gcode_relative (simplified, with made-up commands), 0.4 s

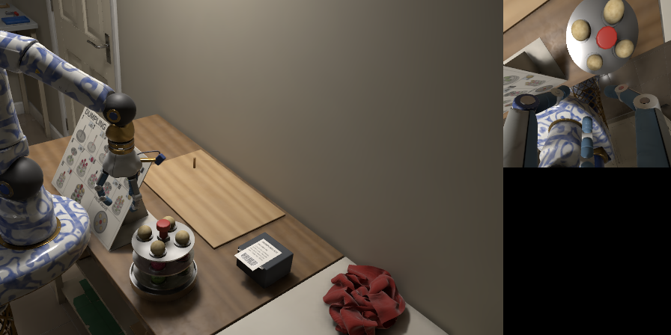R 249 -190 1114, 0 0 -100, -84 -55 0, 60, tips 0 -38 147, 33 19 146, -33 19 146. Base. Camera -189 -1107 1861, 58 62 -53, 76 -64 9

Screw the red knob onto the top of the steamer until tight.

M2
